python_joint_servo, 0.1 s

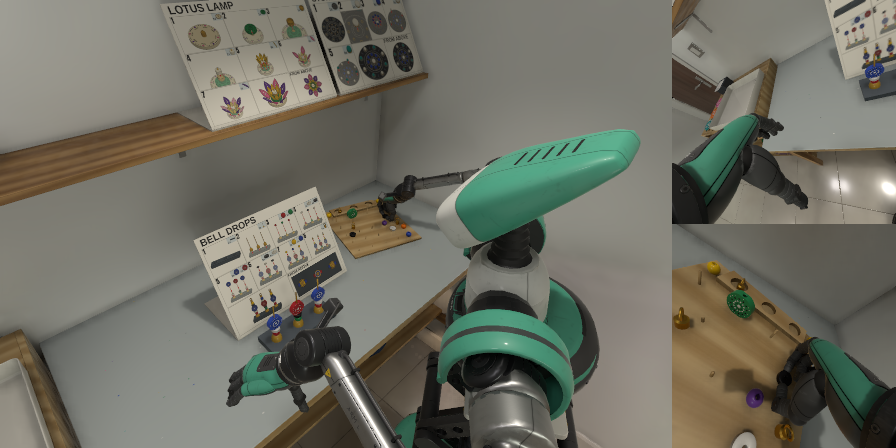R joints 89 98 -106 87 60 -36 55, 408 -672 4, 1 0 -100, 71 -71 1, 8, tips 17 30 106, 18 63 108, 6 43 70, -10 40 62, -21 39 56. L joints 51 98 -26 136 81 -70 45, 415 299 231, -1 0 -100, -100 0 1, 96, tips 15 12 123, 21 -106 124, 4 -106 125, -13 -107 122, -28 -104 102. Torso joints 224. Base. Camera 180 654 883, 26 -78 -56, -95 -31 0
right.servo_j([1.553, 1.719, -1.844, 1.515, 1.046, -0.636, 0.954])
right.gripper.move(0.008)
right.move_thumb(0.017, 0.030, 0.106)
right.move_index(0.018, 0.063, 0.108)
right.move_middle(0.006, 0.043, 0.070)
right.move_ring(-0.010, 0.040, 0.062)
right.move_little(-0.021, 0.039, 0.056)
left.servo_j([0.884, 1.709, -0.450, 2.376, 1.407, -1.230, 0.793])
left.gripper.move(0.096)
left.move_thumb(0.015, 0.012, 0.123)
left.move_index(0.021, -0.106, 0.124)
left.move_middle(0.004, -0.106, 0.125)
left.move_ring(-0.013, -0.107, 0.122)
left.move_little(-0.028, -0.104, 0.102)
torso.move(0.224)
base.move(0.000, 0.000, 0.000)

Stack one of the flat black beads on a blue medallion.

right.servo_j([1.554, 1.720, -1.842, 1.517, 1.047, -0.638, 0.952])
right.gripper.move(0.000)
right.move_thumb(0.017, 0.033, 0.104)
right.move_index(0.019, 0.057, 0.105)
right.move_middle(0.006, 0.043, 0.067)
right.move_ring(-0.010, 0.040, 0.059)
right.move_little(-0.021, 0.039, 0.054)
